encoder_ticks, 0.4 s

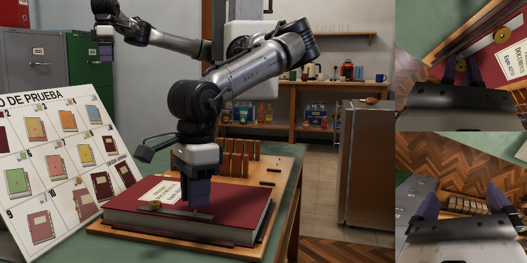R joints 103 -1 -81 74 -80 102 -104, 508 102 330, 0 0 -100, 0 100 0, 94. L joints 11 95 -36 64 106 -71 163, 310 798 89, 0 1 -100, 25 -97 -1, 22. Torso joints 331. Base. Camera 405 1439 340, -15 -97 -20, -99 15 0
3223,2041,1126,2885,1143,3209,869,94,2176,3134,1640,2771,3256,1245,3902,22,331,0,0,2048

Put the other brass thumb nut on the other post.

3223,2041,1126,2885,1143,3209,869,94,2174,3124,1641,2768,3249,1250,3904,0,331,0,0,2048
